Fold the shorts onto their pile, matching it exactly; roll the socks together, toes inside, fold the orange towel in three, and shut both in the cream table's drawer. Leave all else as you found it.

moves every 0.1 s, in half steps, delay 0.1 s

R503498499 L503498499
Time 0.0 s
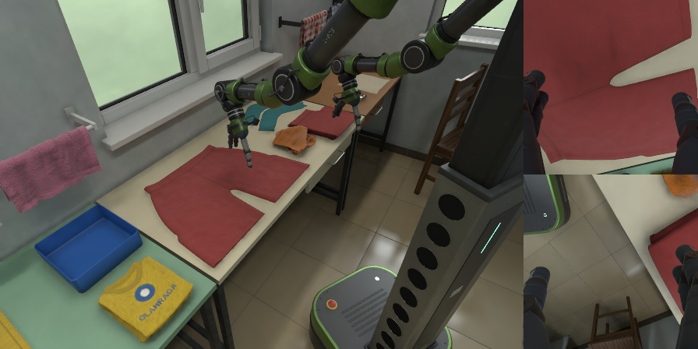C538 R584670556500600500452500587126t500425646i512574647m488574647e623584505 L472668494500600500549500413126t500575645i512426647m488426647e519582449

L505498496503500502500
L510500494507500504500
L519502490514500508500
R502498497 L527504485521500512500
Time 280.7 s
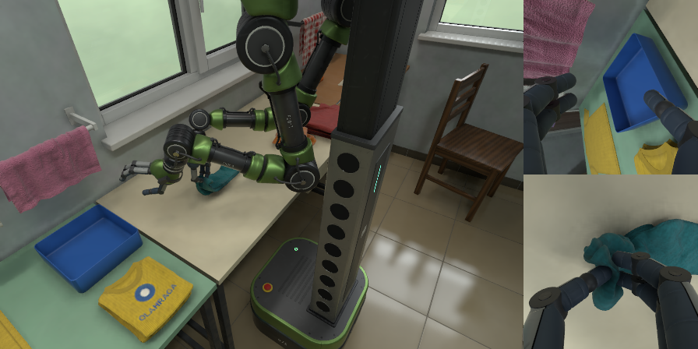C538 R434690478505599515532485594000t500493641i512510645m488510645e519632508 L398651429410544506544588514071t500544646i512456647m488457647e522639430

R486542448527500493500
R486538453525500493500
R490530462519500495500
R493520473514500496500
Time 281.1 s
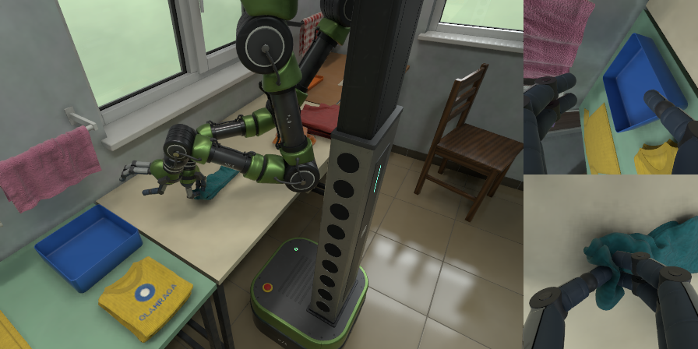C538 R431698469511595531530467590000t500493641i512510645m488510645e508625499 L398651429410544506544588514071t500544646i512456647m488457647e522639430

R497510485
hold
R503500499t500517491
R504500500500500500500
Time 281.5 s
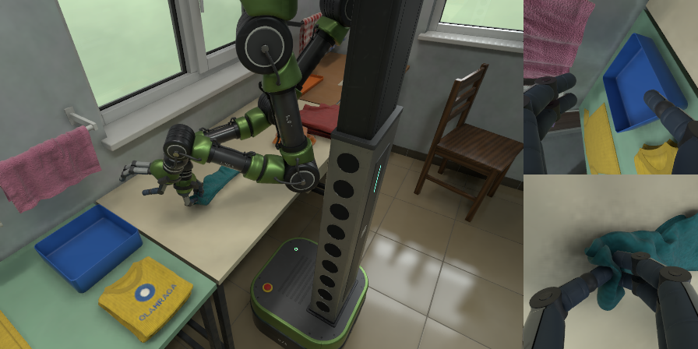C538 R430700467512593535530463588000t500494641i512510645m488510645e506622497 L398651429410544506544589514071t500544646i512456647m488457647e522639430

hold
hold
hold
hold
hold
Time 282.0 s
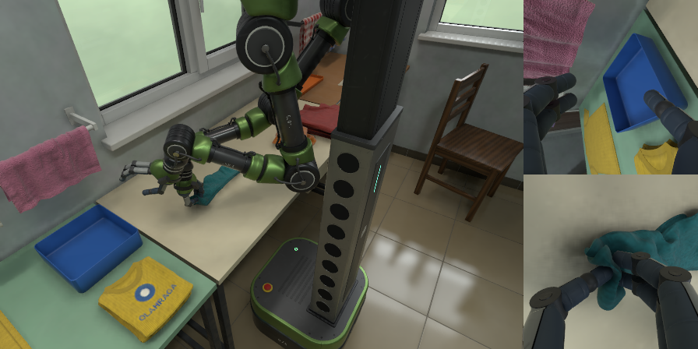C538 R430700467512593535530463588000t500494641i512510645m488510645e506622496 L398651429410544506544589514071t500544646i512456647m488457647e522639430

R502498504
hold
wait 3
R503498499499500502500
R501498498496500502500t500516492i500484492m500485493
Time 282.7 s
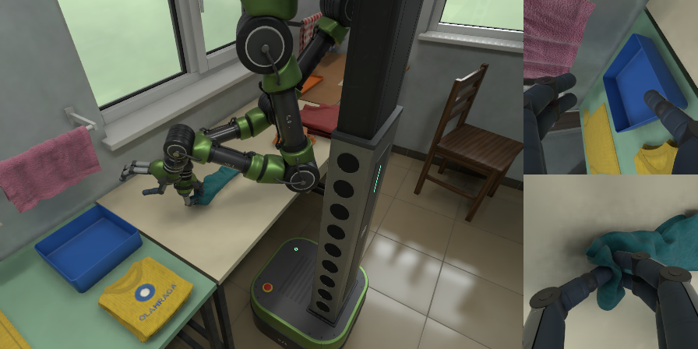C538 R430700467512593535530463588000t500494641i512510645m488510645e506622497 L398651429410544506544589514071t500544646i512456647m488457647e522639430

R501498498491502504500t500514493i500486493m500487494
R501498498486502504500t500513494i500486494
R499498497485504505500t500508497i500490496m500491496
R499500495483504506500t500498502i500499500m500499500
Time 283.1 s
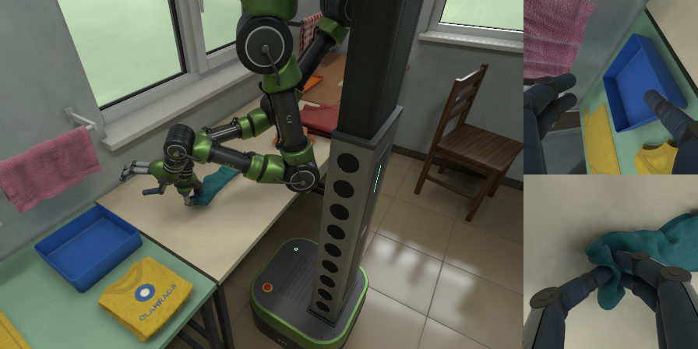C538 R430700466510595529531469590000t500493641i512510645m488510645e507624498 L398651429410544506544589514071t500544646i512456647m488457647e522639430

R499500495482504508500t500491504i500505501m500505502
R499500495482504508500t500488504i500508501m500508502
R500500493483504506500t500488503i500509501m500509501
R498498492483502506500t500493501i500505500m500505500
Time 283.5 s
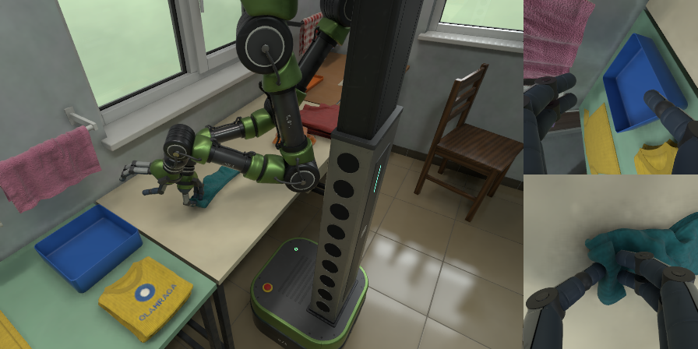C538 R429700465507598518535480592014t500484645i512515647m488515647e511627501 L398651429410544506544589514071t500544646i512456647m488457647e522639430

R498498492484502507500t500496500i500504500m500504500
R498498492484502507500t500497500i500503500m500503500
R496498491484504507500t500497500i500504500m500504500
R497500489483504506500t500497500m500504500
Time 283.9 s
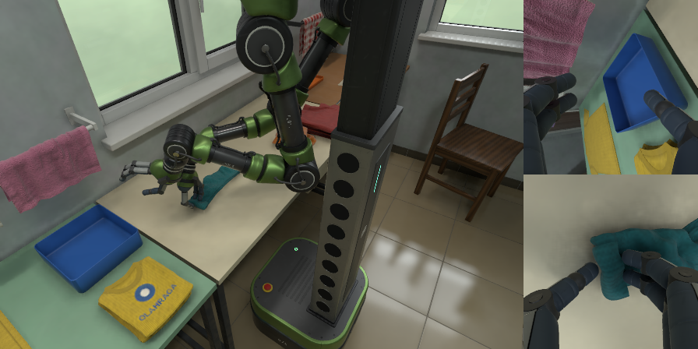C538 R428700463502600507537492593027t500477646i512521647m488521647e513629504 L398651429410544506544589514071t500544646i512456647m488457647e522639430

R497500489484504507500t500496500i500504500m500505500
R497500489484502507500m500503500
R497498489487502506500t500495500i500505500m500504500
R497496489487502506500t500497500i500503500
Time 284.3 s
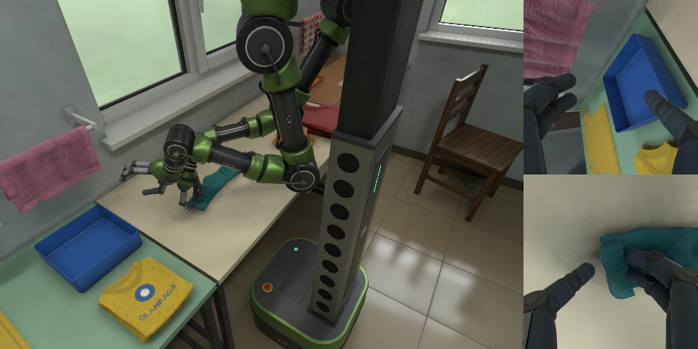C538 R427701460499600498539503592035t500473646i512525647m488525647e515630505 L399651429410544506544589514071t500544646i512456647m488457647e522639430

R497496489488500505500t500495500i500505500m500505500
R497496489488500505500t500497500i500503500m500503500
R495496488487502506500t500495500i500505500m500505500
R497494489487502506500t500497500i500503500m500503500
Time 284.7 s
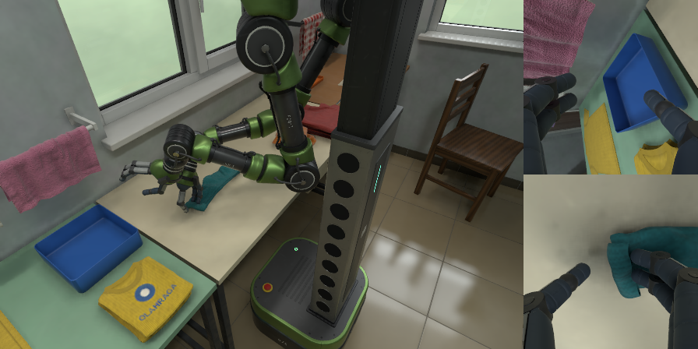C538 R426700458496600491539510591043t500469646i512529647m488529647e516631506 L398651429410544506544589514071t500544646i512456647m488457647e522639430

R498492492488502505500t500496500i500505500m500505500
R499490495491500504500
R500488496491500504500t500497500i500504500m500504500
R502484497t500497500i500503500m500503500
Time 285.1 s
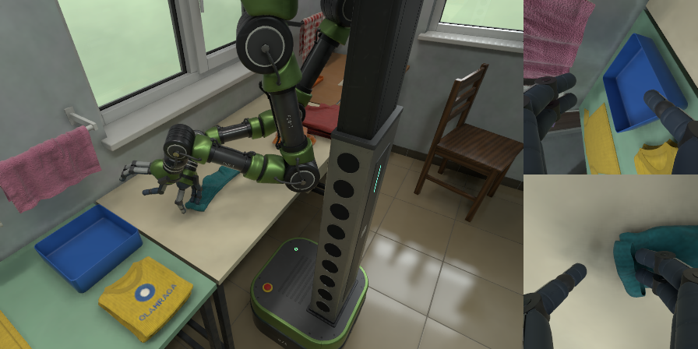C538 R425699457493598484539517590052t500465646i512534647m488534647e517631507 L399651429410544506544589514071t500544646i512456647m488457647e522639430

R502478497494500503500
R502474497494500503500t500497500i500502500m500502500
R501472498i500502500
R501472498495500501500i500502500m500502500
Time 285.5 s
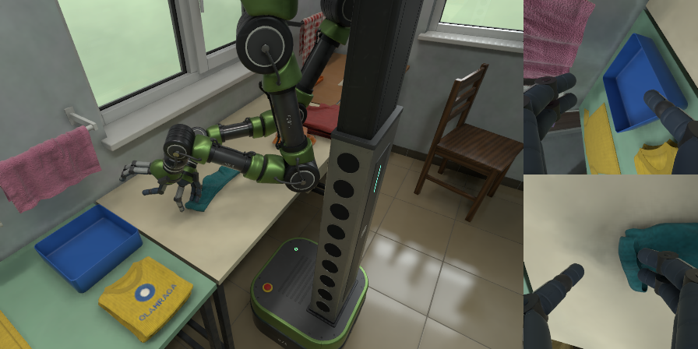C538 R425695456491598480539522589057t500462646i512536647m488536647e519632508 L398651429410544506544589514071t500544646i512456647m488457647e522639430

R501476498
R503482499496500502500
hold
hold
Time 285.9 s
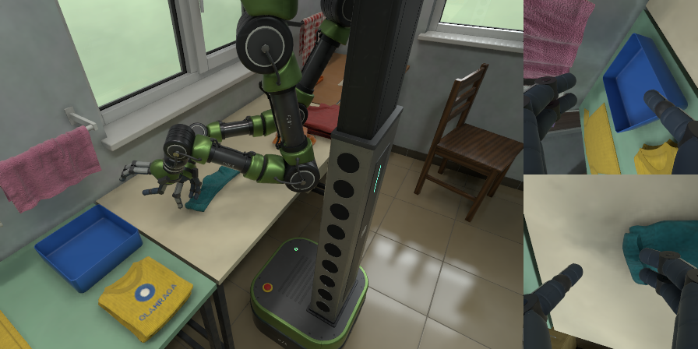C538 R425691456490597478539524589059t500461646i512538647m488538647e519633508 L398651429410544506544588514071t500544646i512456647m488457647e522639430

R502498501
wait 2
R507492511501500498500
R513486521
R519478539503502499500
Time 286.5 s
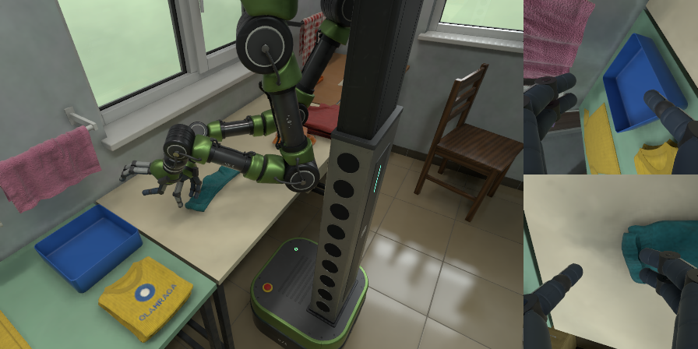C538 R425690457490597478539524589059t500461646i512538647m488538647e520633508 L398651429410544506544588514071t500544646i512456647m488457647e522639430

R526474552505504499500
R531470562505506499500
R536470569506504497500i500499500m500499500
R539472573506504497500
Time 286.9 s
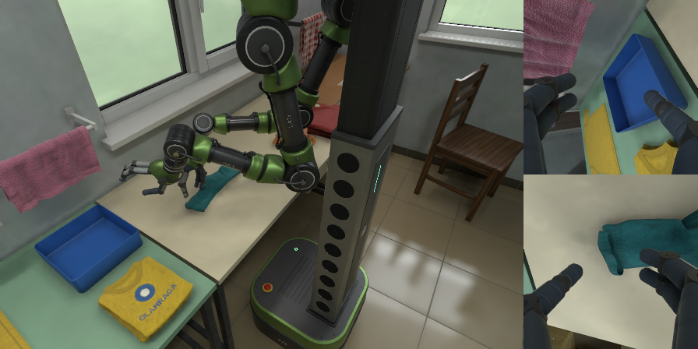C538 R430686466491598481541521588059t500461646i512538647m488538647e525636512 L399651429410544506544589514071t500544646i512456647m488457647e522639430

R539478573506504497500
R541486574506506497500
R542490575506506497500t500501500i500499500m500499500
R544492576507504495500
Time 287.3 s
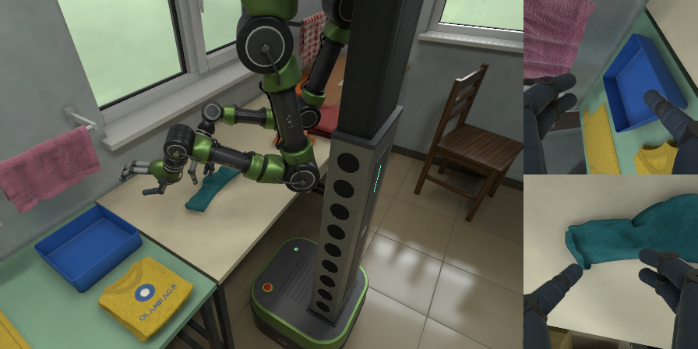C538 R436682480492598485544517588059t500461646i512537647m488537647e533639516 L398651429410544506544589514071t500544646i512456647m488457647e522639430

R544494576507504495500
R544496576507504495500
R545496574506506497500
R545496574506506497500
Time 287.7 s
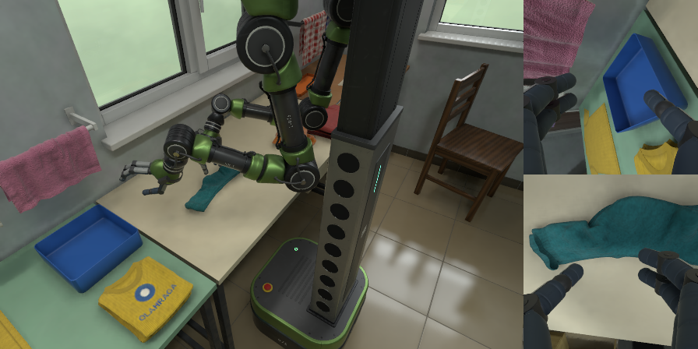C538 R444681494494599489547513587057t500462646i512536647m488537647e541641519 L399651429410544506544589514071t500544646i512456647m488457647e522639430

R545498574507506495500
R546500573507504495500
R544502572506504497500
R544508572506504497500
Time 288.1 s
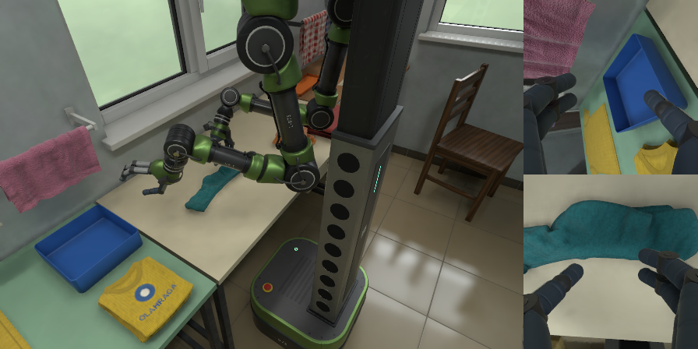C538 R452681507496600493550508586057t500462646i512536647m488537647e548642520 L399651430410544506544589514071t500544646i512456647m488457647e522639430

R545514570506504497500
R544524569506504497500
R543532566506504497500
R540536562505504496500
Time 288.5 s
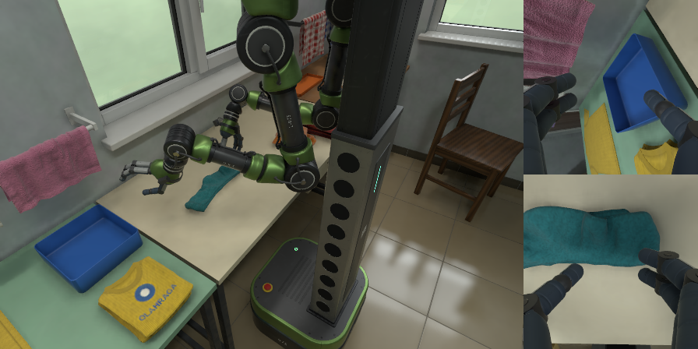C538 R461685522498600497553504585057t500462646i512536647m488537647e555642521 L399651430410544506544589514071t500544646i512456647m488457647e522639430

R537534556505504496500
R530530545504504498500
R522522534
R515512518503502499500
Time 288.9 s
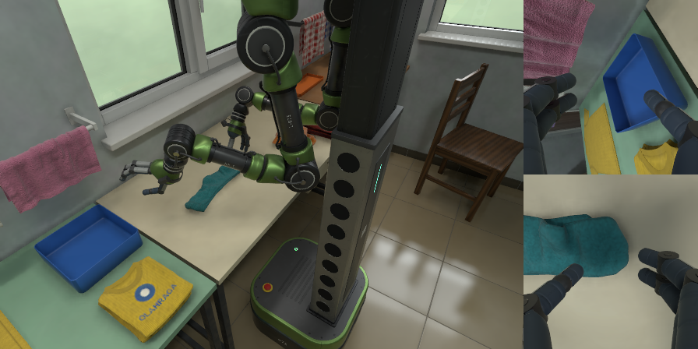C538 R466691530499600499555502584057t500462646i512536647m488537647e558642520 L399651430410544506544589514071t500544646i512456647m488457647e522639430

R508504507
hold
hold
hold
hold
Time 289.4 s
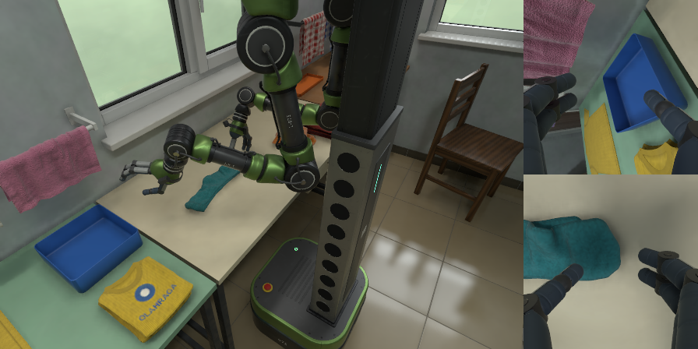C538 R467692531500600500555500583057t500462646i512536647m488537647e559642520 L399651430410544506544589514071t500544646i512456647m488457647e522639430

hold
R501500498
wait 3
R501504498t500501500
R502508497
R503514495t500504499i500497499m500497499
R503518495t500502500i500498500m500498500
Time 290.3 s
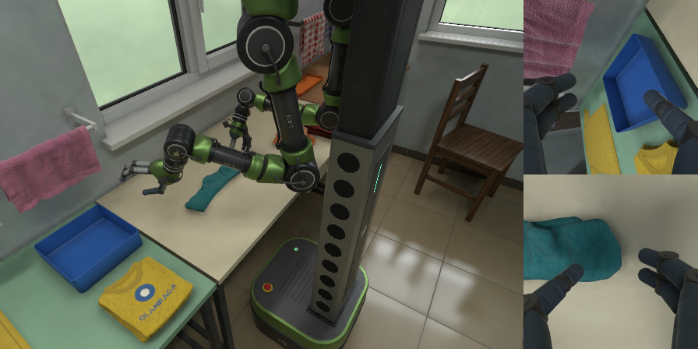C538 R467693531500600500555500583057t500463646i512536647m488537647e559642520 L399651430410544506544589514071t500544646i512456647m488457647e522639430

R503524495t500504499i500497499m500497499
R503526495t500501500i500500501m500499500
R503528495t500499500i500499500
R502528497t500499500
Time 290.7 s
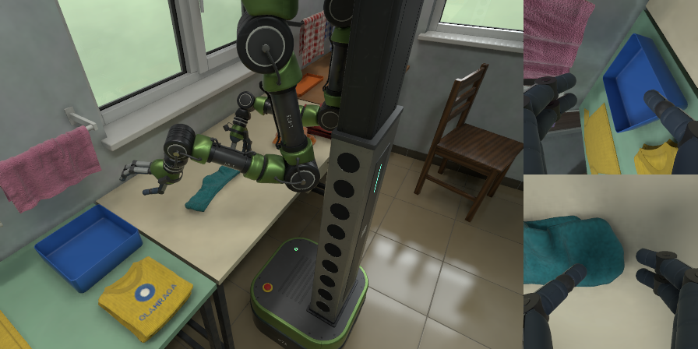C538 R467697530500600500555500583051t500466645i512534646m488534646e560642520 L399651430410544506544589514071t500544646i512456647m488457647e522639430

R501526498
R501524498
R501520498
R501514498
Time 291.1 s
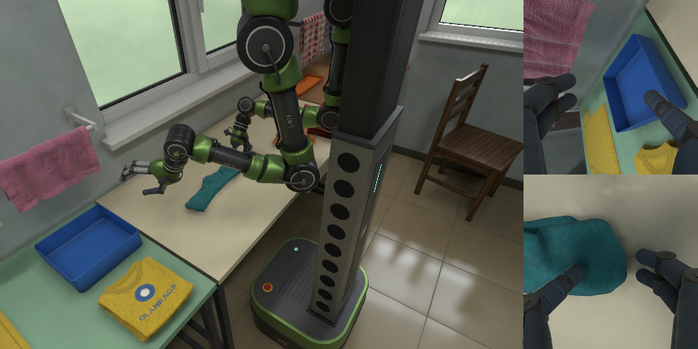C538 R467702530500600500555500583052t500465645i512534646m488534646e560642520 L399651430410544506544589514071t500544646i512456647m488457647e522639430

R501508498
hold
R502504501500500500500t500498501
hold
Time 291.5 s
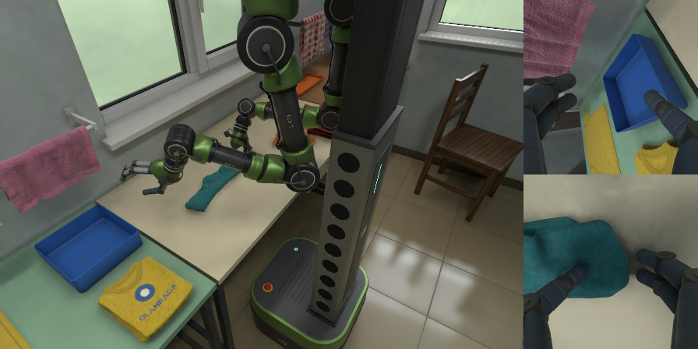C538 R467703530499600499555501583050t500467645i512534646m488534646e560642520 L399651430410544506544589514071t500544646i512456647m488457647e522639430

Rt500497501
Rt500499501
R501504498t500503500i500497500m500497500
R500504496
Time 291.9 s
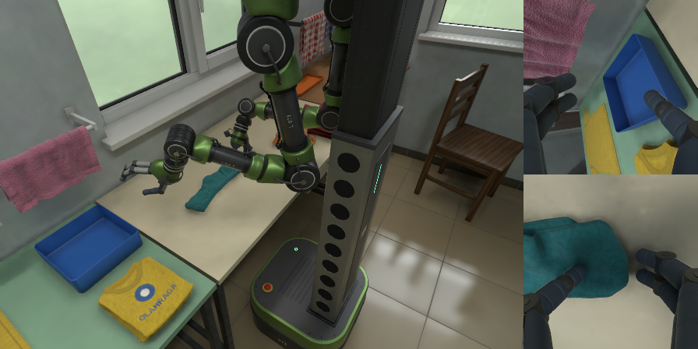C538 R467703530499600499555502583050t500467645i512533646m488534646e560642520 L399651430410544506544589514071t500544646i512456647m488457647e522639430

R499506495t500504500i500497500m500497500
R499504495t500511498i500491499m500492499
R499504495t500501500i500499500m500499500
R500504496t500508499i500493499m500493499
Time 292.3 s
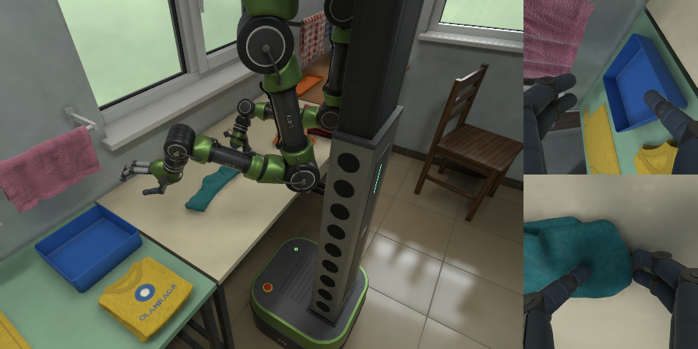C538 R466703529499600499555502583039t500473644i512528646m488529646e559642520 L399651429410544506544589514071t500544646i512456647m488457647e522639430

R500504496t500516496i500487497m500487497
R500504496t500523491i500480494m500480494
R499504495t500522491i500482494m500481494
R499500495500500500500t500513496i500488497m500488497
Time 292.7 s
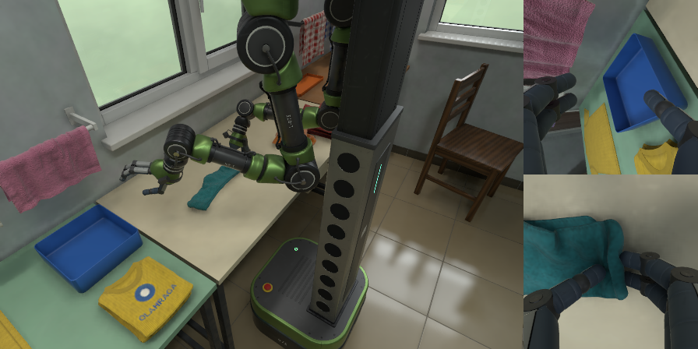C538 R466704528499600499555501583007t500490639i512514643m488514642e559642520 L399651430410544506544589514071t500544646i512456647m488457647e522639430

R499498495t500502502i500496501m500496501
R499498495t500499504i500499502m500499502
R499500495t500498503
R499500495t500497503i500499501m500499501
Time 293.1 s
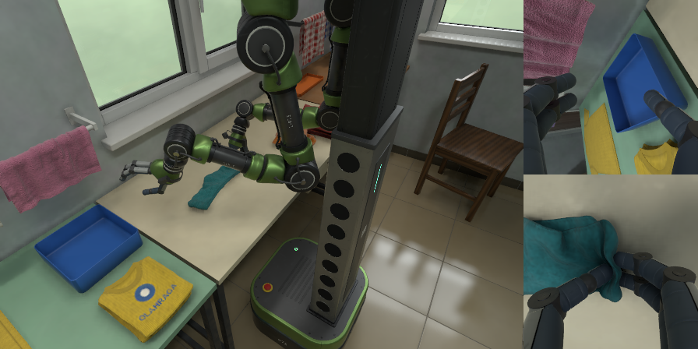C538 R465704527499600499555501583001t500493640i512511644m488511644e559642520 L399651430410544506544589514071t500544646i512456647m488457647e522639430

R499500495t500496502i500500501m500500501
R499500495t500498502i500499501
R499502495499500502500m500499500
R499502495t500501500i500497499m500497499
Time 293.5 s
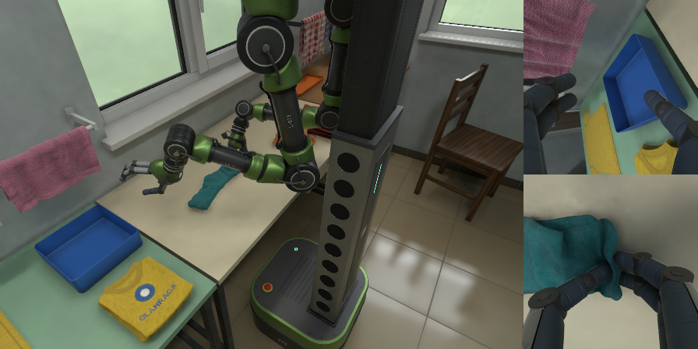C538 R465704526499600499555501583003t500492642i512511645m488512645e558642520 L399651430410544506544589514071t500544646i512456647m488457647e522639430

R499502495t500506498i500493498m500493498
R499502495
Rt500504499
hold
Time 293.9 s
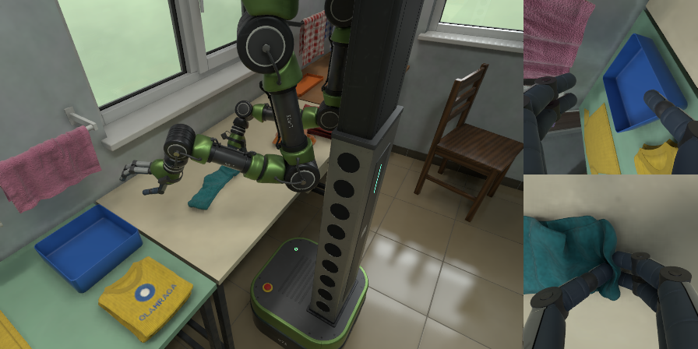C538 R464704525499600499556502583000t500493642i512510645m488510645e558642520 L399651430410544506544589514071t500544646i512456647m488457647e522639430

Rt500505498i500494497m500493498
Rt500510496i500490496m500490496
Rt500513494i500488495m500487495
Rt500517491i500484493m500484493
Rt500518490i500483492m500483492
Rm500483492
Ri500483492
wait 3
R501498498497500501500
R501494498496500502500
R502488497494500503500
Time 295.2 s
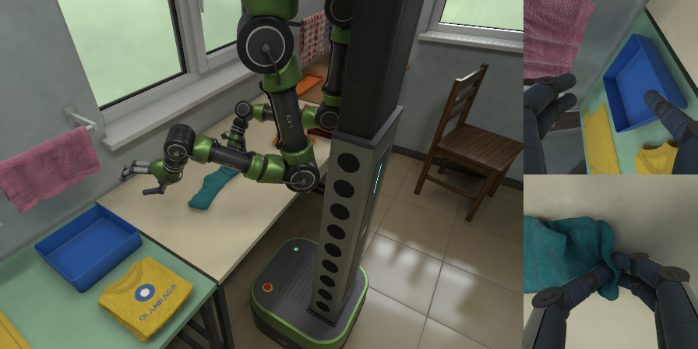C538 R464703525498600498556503583000t500494642i512508645m488509645e558642520 L399651430410544506544589514071t500544646i512456647m488457647e522639430

R500482496493500505500m500483492
R499480495492500507500
R497478494493500505500
R496480491
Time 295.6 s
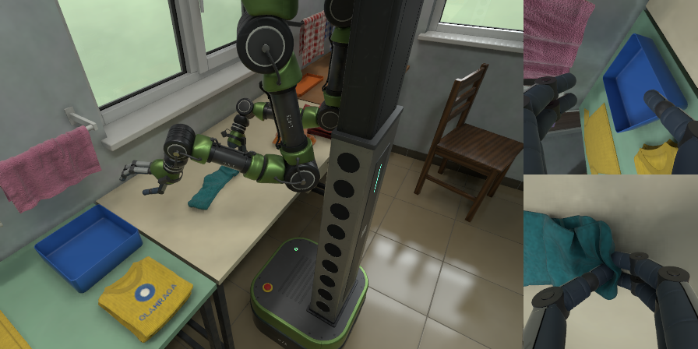C538 R464700524495600493555509583000t500494642i512508645m488509645e559642520 L399651430410544506544589514071t500544646i512456647m488457647e522639430

R494480487500500500500
R492482486503500499500
R492484486
R493488489503500499500
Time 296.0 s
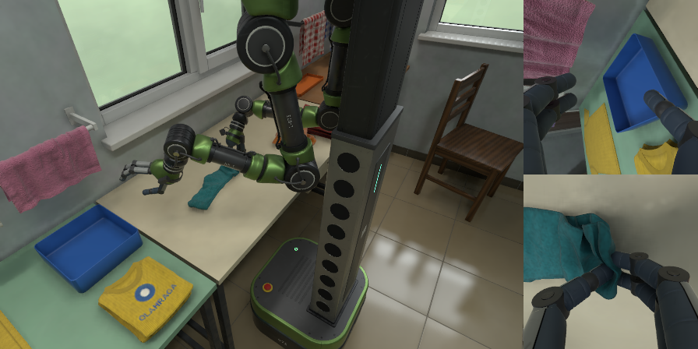C538 R462697522495600493555509583000t500494642i512508645m488509645e559642520 L399651430410544506544589514071t500544646i512456647m488457647e522639430

R495492493
R499494495501500498500
hold
R501498498
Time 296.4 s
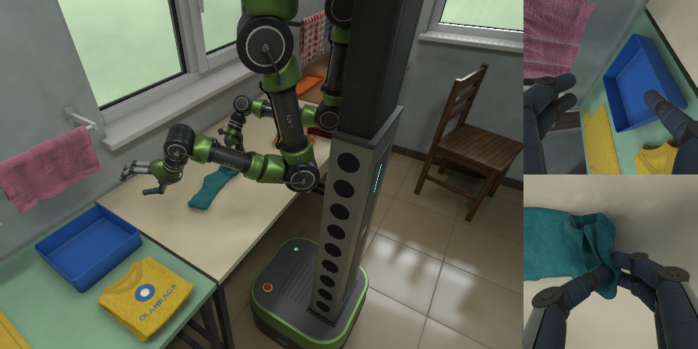C538 R461696521496600494555507583000t500494642i512508645m488509645e558642520 L399651430410544506544589514071t500544646i512456647m488457647e522639430

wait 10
R501496498
R501492498503500499500
R499488497
R499484495504500498500
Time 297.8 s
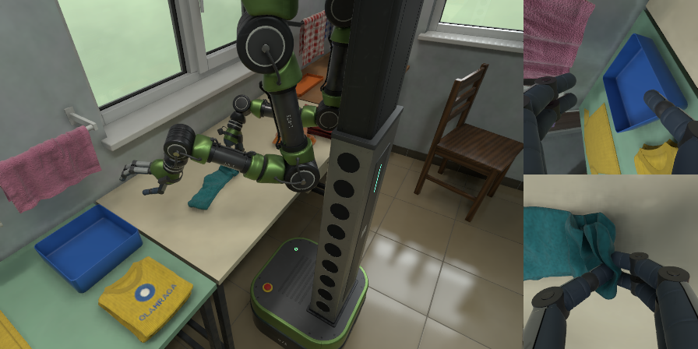C538 R461695521496600494555507583000t500494642i512508645m488509645e557642520 L399651430410544506544589514071t500544646i512456647m488457647e522639430

R497482494504500498500
R495480493504500498500
R496480491507500495500
R495482488510500494500
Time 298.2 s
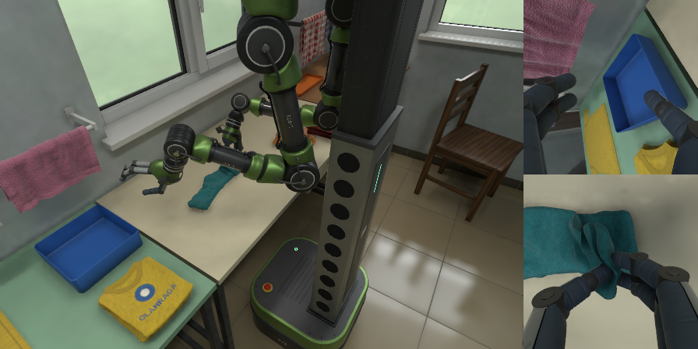C538 R460693520498600497555504583000t500494642i512508645m488509645e556642520 L399651430410544506544589514071t500544646i512456647m488457647e522639430

R494484487511500493500
R492486486510500494500
R493490489507500495500
R496494491505500496500
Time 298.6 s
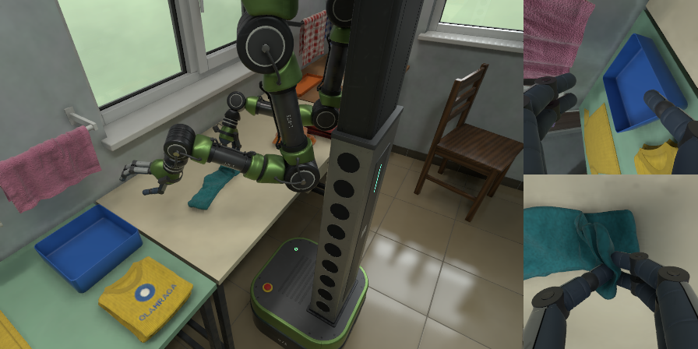C538 R459690518502600503555497583000t500494642i512508645m488509645e553642521 L399651430410544506544589514071t500544646i512456647m488457647e522639430

R499496495504500498500
hold
hold
hold
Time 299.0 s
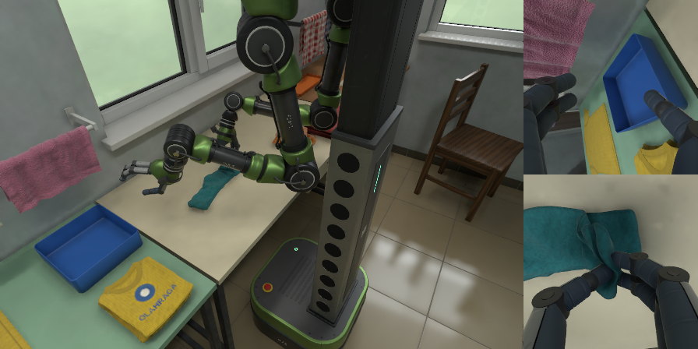C538 R458689517504600506555493583000t500494642i512508645m488509645e551642521 L399651430410544506544589514071t500544646i512456647m488457647e522639430

R503500502
R506504506
R508508509
R510510510
R510514510
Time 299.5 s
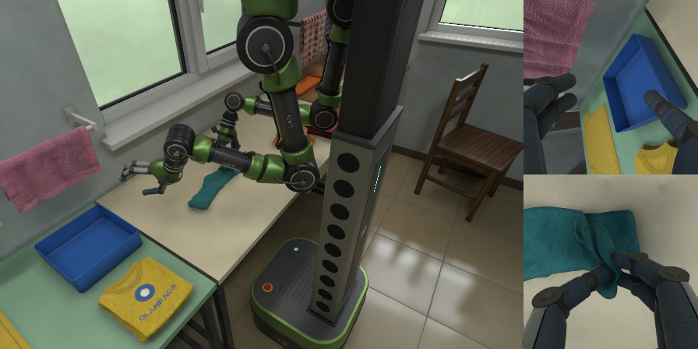C538 R459690518504600506555493583000t500494642i512508645m488509645e552642521 L399651430410544506544589514071t500544646i512456647m488457647e522639430

R510516510
R507520508501500498500
R506520506504500498500
R502520504505500499500
